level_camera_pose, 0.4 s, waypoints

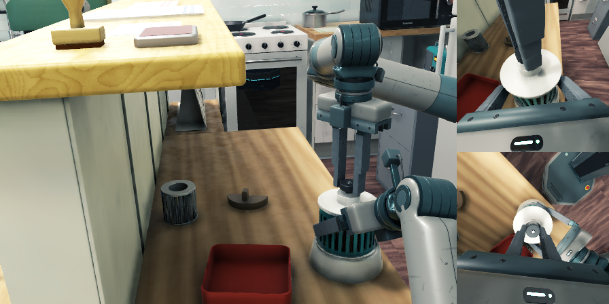R 211 385 794, 0 100 0, 62 0 -78, 34. L 210 476 799, -24 59 77, 95 0 30, 106. Camera 562, -2 36 93, 100 5 0
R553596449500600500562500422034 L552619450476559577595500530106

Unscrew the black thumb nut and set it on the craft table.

R553595448500600500589500454028 L552619450476559577595500530101
